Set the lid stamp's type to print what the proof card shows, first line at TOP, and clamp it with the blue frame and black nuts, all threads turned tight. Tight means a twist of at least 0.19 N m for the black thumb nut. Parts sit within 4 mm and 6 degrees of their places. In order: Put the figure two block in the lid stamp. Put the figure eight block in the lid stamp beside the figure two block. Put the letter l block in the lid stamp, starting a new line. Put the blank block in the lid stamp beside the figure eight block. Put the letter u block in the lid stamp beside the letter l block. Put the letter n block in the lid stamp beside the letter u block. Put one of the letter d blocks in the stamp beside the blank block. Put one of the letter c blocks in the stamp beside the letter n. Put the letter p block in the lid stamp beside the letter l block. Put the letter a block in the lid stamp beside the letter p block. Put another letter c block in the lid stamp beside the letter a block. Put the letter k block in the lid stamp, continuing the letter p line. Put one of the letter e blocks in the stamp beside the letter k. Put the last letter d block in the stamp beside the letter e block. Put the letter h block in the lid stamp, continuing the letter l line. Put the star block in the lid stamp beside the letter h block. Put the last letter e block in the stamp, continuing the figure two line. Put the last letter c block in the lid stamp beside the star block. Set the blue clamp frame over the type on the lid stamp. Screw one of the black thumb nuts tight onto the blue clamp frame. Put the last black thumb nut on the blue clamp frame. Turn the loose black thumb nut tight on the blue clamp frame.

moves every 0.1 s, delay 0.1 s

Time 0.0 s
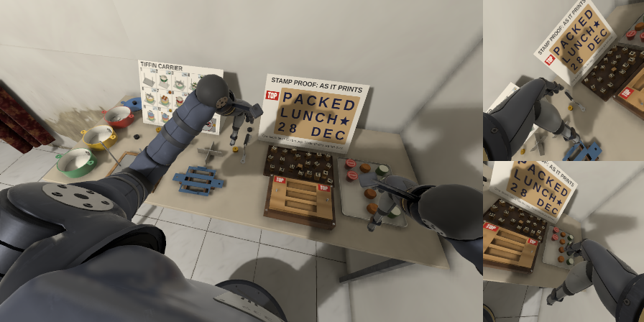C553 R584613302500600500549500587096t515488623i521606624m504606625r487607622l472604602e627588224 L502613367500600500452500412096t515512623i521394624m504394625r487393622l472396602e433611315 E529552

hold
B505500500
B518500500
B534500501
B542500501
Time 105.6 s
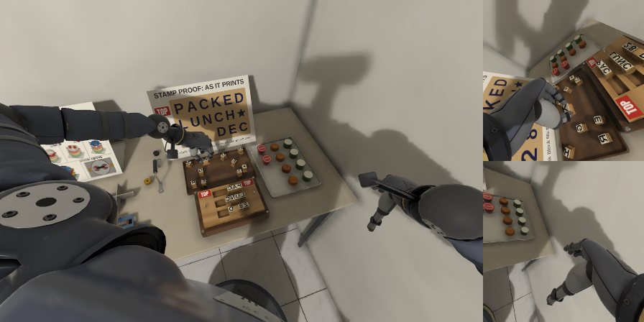C553 R584613302500600500549500587096t515488623i521606624m504606625r487607622l472604602e627588225 L468648364504600502406504467005t515468624i516440625m506456564r490458557l479459551e391560313 E529552

L515500480500537498500
L516500478500541498500e516510516
L517500477500543498500
L517500477499543498500
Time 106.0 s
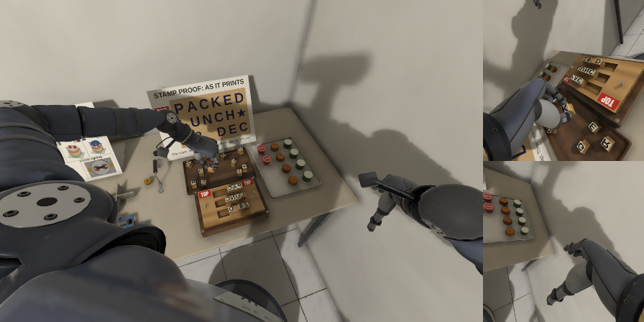C553 R584613302500600500549500587096t515488623i521606624m504606625r487607622l472604602e627588225 L474648355507600499403507522006t515468624i516440625m506455563r490458556l478458551e396564318 E529552

L517502477499543498500
L517502477499543499500
L518503477499543499500e536513523
L516504480498538500500
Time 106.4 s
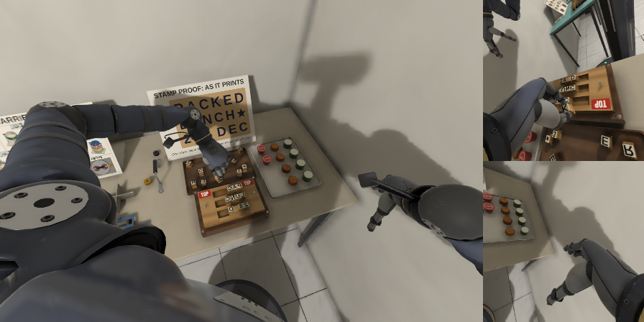C553 R584613302500600500549500587096t515488623i521606624m504606625r487607622l472604602e627588224 L482649345507599493436510576006t515468624i516440625m506455563r490458556l478458551e407571326 E529552

L512507484498530500500
L508507489499520500500
L503503495500509500500
hold
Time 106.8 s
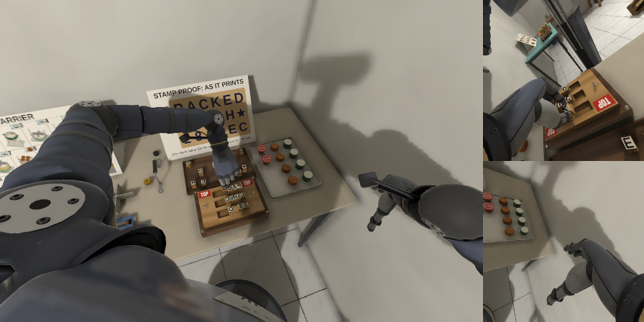C553 R584613302500600500549500587096t515488623i521606624m504606625r487607622l472604602e626588224 L486651339504599489470512595006t515468624i516440625m506455563r490458556l478458551e419575333 E529552

hold
hold
L501507499499499500500
L501513498499498501500
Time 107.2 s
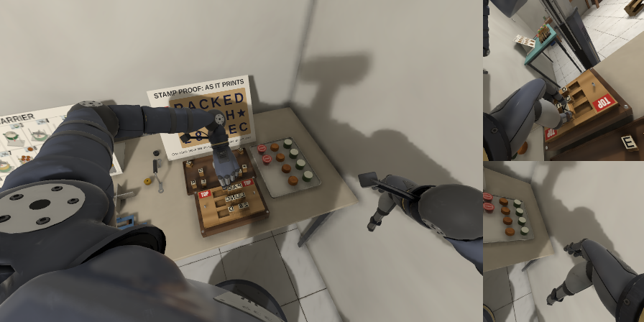C553 R584613302500600500549500587096t515488623i521606624m504606625r487607622l472604602e627588225 L486651339504599489470512595006t515468624i516440625m506455563r490458556l478458551e420575333 E529552

L500515498500498501500
L499513499
L499508501
L500504501
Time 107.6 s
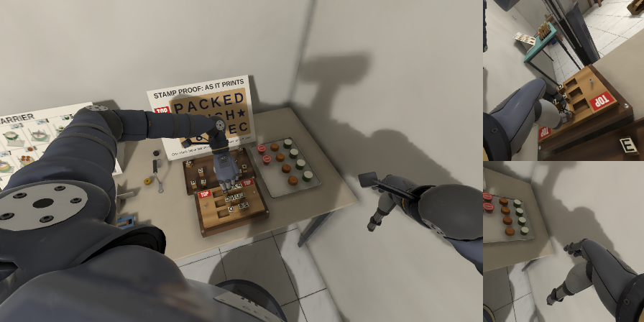C553 R584613302500600500549500587096t515488623i521606624m504606625r487607622l472604602e627588224 L486657338503599488468512594006t515468624i516440625m506455563r490458556l478458551e421578333 E529552

L500503500503500501500
L501504498507500502500
L502505497508500502500
L503504497507500502500
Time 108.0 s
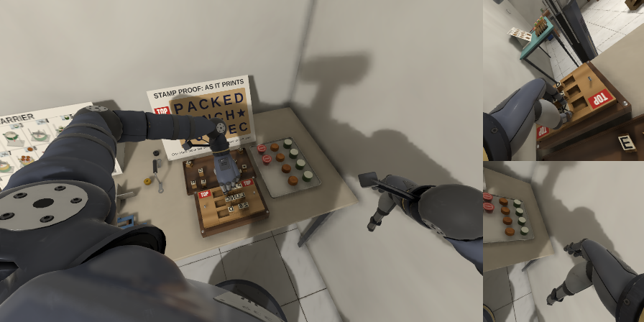C553 R584613302500600500549500587096t515488623i521606624m504606625r487607622l472604602e627588224 L487659339501600495468506595006t515468624i516441625m506455563r490458556l478458551e421578332 E529552

L502502498505500501500
hold
hold
Lt501491498i501508498r500499499
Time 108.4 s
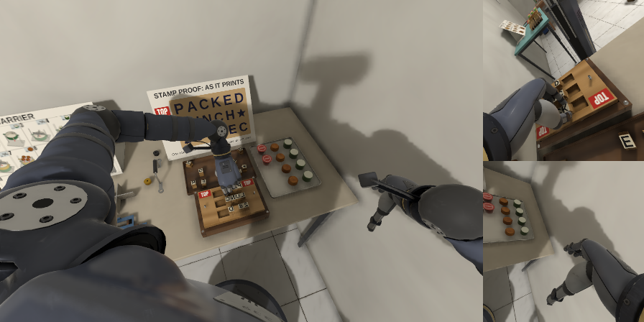C553 R584613302500600500549500587096t515488623i521606624m504606625r487607622l472604602e627588225 L487660338500600501468499595006t516469624i516441625m506455563r490458556l478458551e420577332 E529552

Lt500497499i500503499r500499500
L500500500t500501500i500499500r500501500
L500499500t500502500i500498500r500501500
L501498500t500503500i500497500
L501497500t500503500i500497500e501496502
L500489502500497500500t500502500i500497500m500500501r500500501l500500501
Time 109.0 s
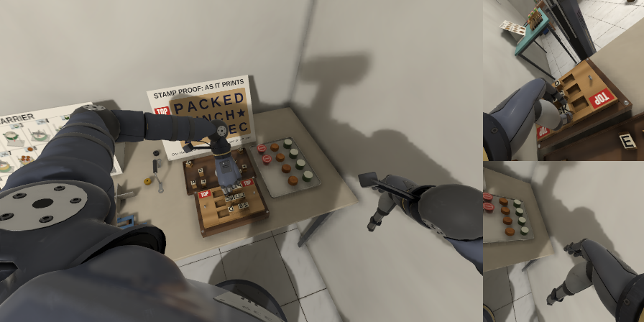C553 R584613302500600500549500587096t515488623i521606624m504606625r487607622l472604602e627588224 L487659338500600500468500595010t516472625i516438625m506455563r490458556l478458551e420577332 E529552

L500481505500492500500m500500502r500501502l500502504
L502483513499479500500t499500500i499498500m500501507r500501506l500501503
L503489522500466500500m500501505r500501504l501502505
L503494526500460500500t500499500m500502505l500500503
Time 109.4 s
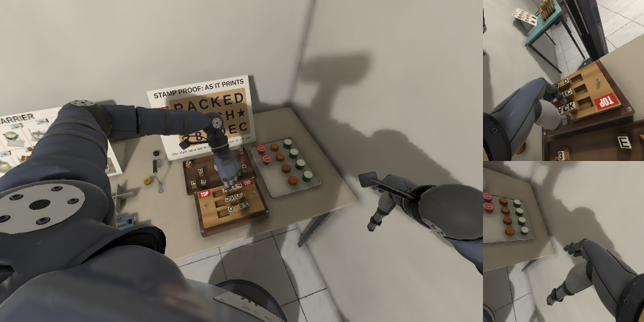C553 R584613302500600500549500587096t515488623i521606624m504606625r487607622l472604602e627588225 L488653342500600500448500585013t515473625i515435626m506456568r490460560l478460554e416574332 E529552

L503497525500460500500m500501504r500500502l500500503e484492492
L504498525500460499500r500500502l500500502e486492493
L504498526501460499500r500500502e487493493
L503500525500460500500m500499502r500500502l501500501e489494494
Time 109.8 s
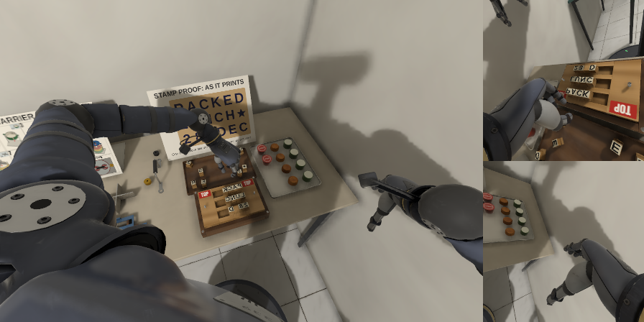C553 R584613302500600500549500587096t515488623i521606624m504606625r487607622l472604602e627588224 L489651354500600500409500541011t515472624i515434626m507458572r490460563l478460558e410571328 E529552

L504500525500460500500r500500502l501500501
L504500523501463500500r500500502
L503501521501466500500l500501501
L503502519500468499500r500500501e500502499
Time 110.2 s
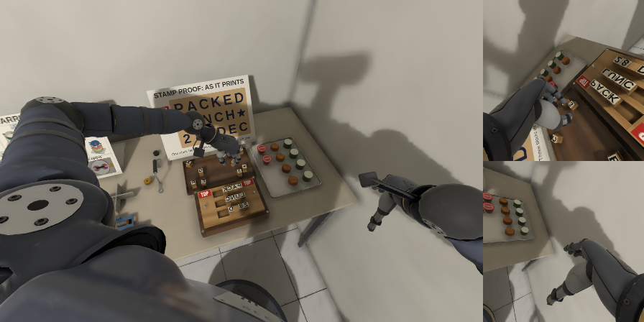C553 R584613302500600500549500587096t515488623i521606624m504606625r487607622l472604602e627588224 L491651364499600500401499485012t515472624i515434626m507457574r490460565l479460559e406568326 E529552

L504503520500468499500e501513497
L504505520500467500500e503522496
L503510522500464501500e507530495
L503514524500462500500
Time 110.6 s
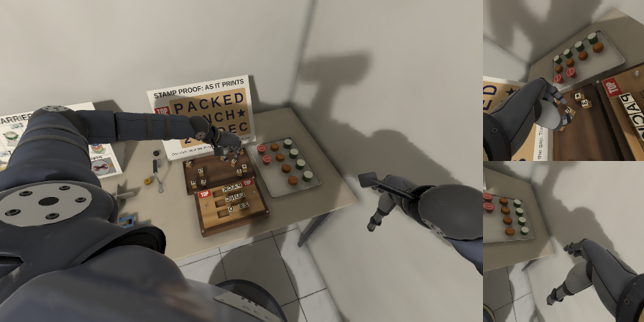C553 R584613302500600500549500587096t515488623i521606624m504606625r487607622l472604602e627588225 L492653373500600500419500441012t515472624i515434626m507457574r490460566l478461560e407573325 E529552

L502521520500468500500
L502525514501477500500
L501518507501488501500
L500507502
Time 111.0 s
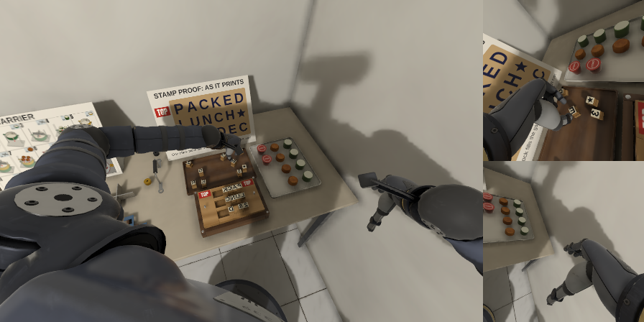C553 R584613302500600500549500587096t515488623i521606624m504606625r487607622l472604602e627588224 L493662380500600500449500414012t515472624i515434626m507457574r490460566l478461560e413585325 E529552

L499500500500499500500
L500500499
L500501500
L500509500
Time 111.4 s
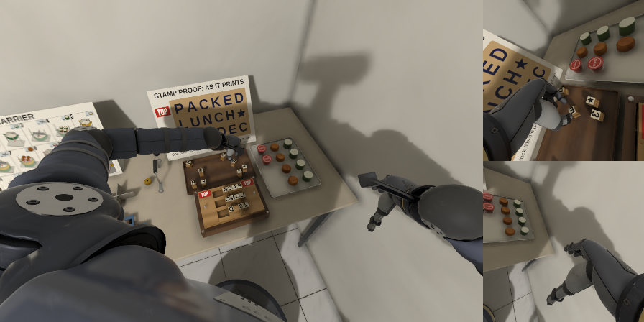C553 R584613302500600500549500587096t515488623i521606624m504606625r487607622l472604602e627588225 L493663380500600500451500413012t515472624i515434626m507457574r490460566l478461560e414586325 E529552

L500516500
L500517499
L499513500
L500509499
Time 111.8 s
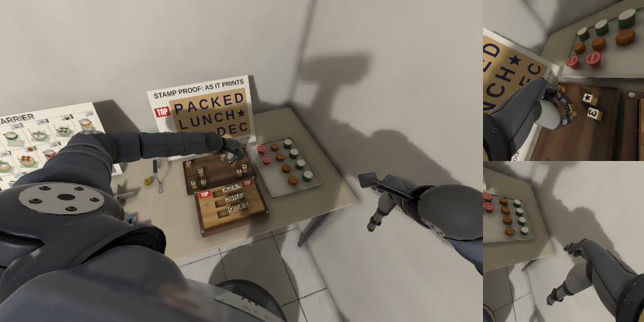C553 R584613302500600500549500587096t515488623i521606624m504606625r487607622l472604602e627588224 L493669380500600500451500413012t515472624i515434626m507457574r490460566l478461560e415589324 E529552

L500504500
L500501500
hold
L500500500
hold
Lt500496500i501505500
Lt500495500i501506500
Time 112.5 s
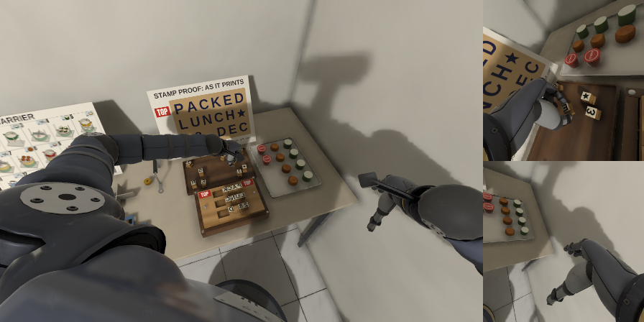C553 R584613302500600500549500587096t515488623i521606624m504606625r487607622l472604602e627588224 L493671380500600500451500413012t515472624i515434626m507457574r490460566l478461560e416590324 E529552

L500501500t500495500i501506500
Lt500495500i500506500
L500498500t500496499i500504499
L500491500t501492497i501508497m500500498r500500498l500499498
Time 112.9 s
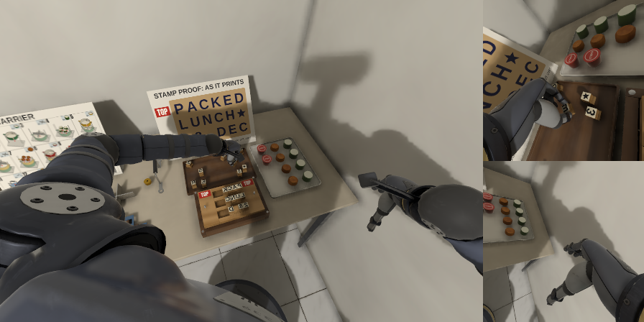C553 R584613302500600500549500587096t515488623i521606624m504606625r487607622l472604602e627588224 L493671380500600500451500413006t515469625i516439626m507457574r490460566l478461560e416590324 E529552

L500481499500499500500t501488496i502512495m500500497r500500497l501500497
L499465494501497500500m500500497l501499497
L497454486501493500500t501488496i502512496m500500497r500500497l501499497
L492458471502485500500m500500497r500500497e480484494
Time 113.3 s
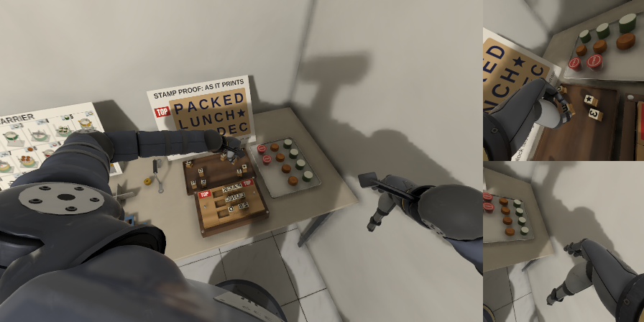C553 R584613302500600500549500587096t515488623i521606624m504606625r487607622l472604602e627588224 L493662379500600500452501412005t515468624i516440625m507457571r490460563l479461557e413587324 E529552

L489471456502477499500t501488497m500500497l500500498e483492491
L487484447503472499500m500500497r500500497l500500498e490504490
L486493444504470500500e498515491
L486500443504469500500m500500497r500499497l500499498e506524491
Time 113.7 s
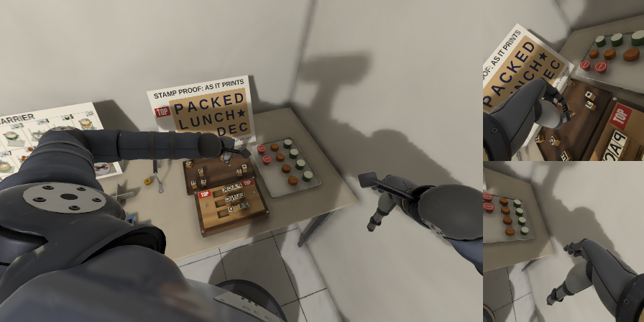C553 R584613302500600500549500587096t515488623i521606624m504606625r487607622l472604602e627588225 L489649363501600505481505402005t515468624i516440625m507456568r490460560l479460554e406583321 E529552

L487504445504470500500e513530491
L489508455504476501500m500500497l500499498e515530492
L492511467502483501500m500499498r500499499e514525492
L496508482500490501500
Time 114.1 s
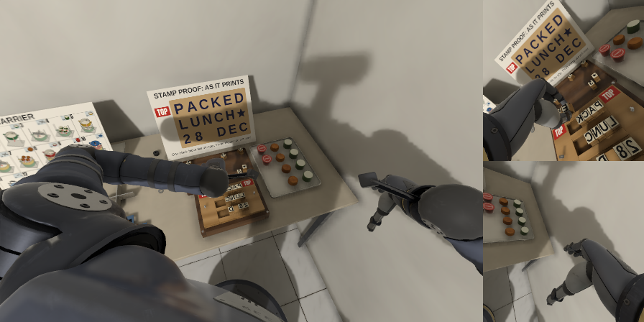C553 R584613302500600500549500587096t515488623i521606624m504606625r487607622l472604602e627588225 L483649340498599512524512404005t515468625i516440625m507456564r490459557l478459552e411596316 E529552

L499504494500496501500
Lm500499499r499499499
hold
L500501499
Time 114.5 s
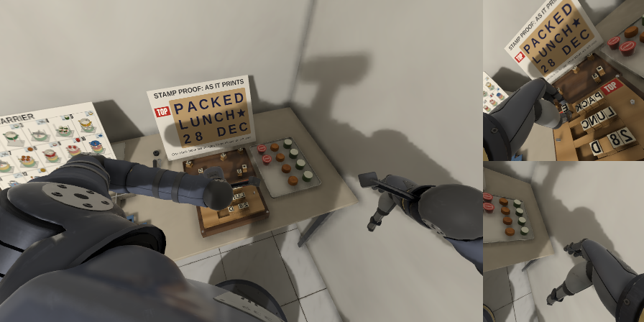C553 R584613302500600500549500587096t515488623i521606624m504606625r487607622l472604602e627588224 L482651337496599512530513406005t515468625i516440625m507455563r490458557l478459551e412598315 E529552

L500506500500499500500
L499511500500498500500
L499513500
L499513500
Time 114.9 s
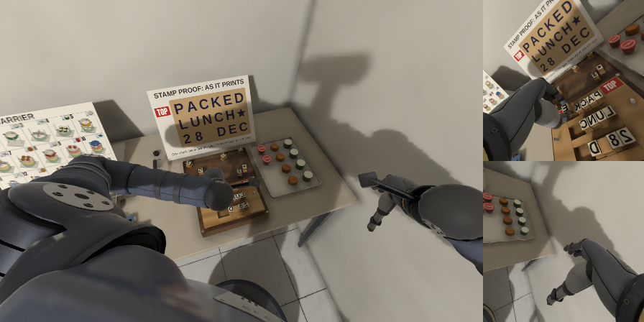C553 R584613302500600500549500587096t515488623i521606624m504606625r487607622l472604602e627588225 L482654337496599512532512406006t515468625i516440625m507455562r490458556l478459551e412599315 E529552

L500508499
L501504499499500500500
L500503500496500499500
L499504502494500498500
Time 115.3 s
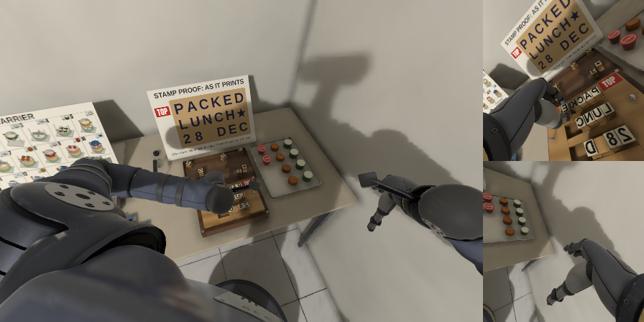C553 R584613302500600500549500587096t515488623i521606624m504606625r487607622l472604602e627588224 L482657337496599511532512406006t515468625i516440625m507455562r490458556l478459551e413600314 E529552

L500505503493500497500
L501505504493500497500
L501503502495500499500
hold
